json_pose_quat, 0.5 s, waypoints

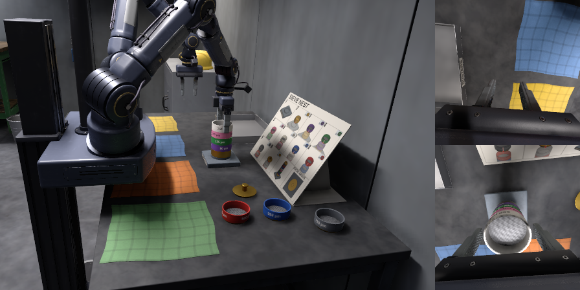R 439 103 149, 0 0 -100, 1 -100 0, 95. L 346 382 212, 0 -1 -100, -100 -1 0, 44. Base. Camera 133 -1077 552, 22 90 -37, 97 -22 5
{"right": {"position": [0.439, 0.103, 0.149], "rotation": [0.002, -1.000, -0.004, 0.001], "gripper": 0.095}, "left": {"position": [0.346, 0.382, 0.212], "rotation": [0.003, 0.710, -0.704, 0.003], "gripper": 0.044}, "base": [0.000, 0.000, 0.000]}

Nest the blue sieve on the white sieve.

{"right": {"position": [0.439, 0.103, 0.170], "gripper": 0.101}}
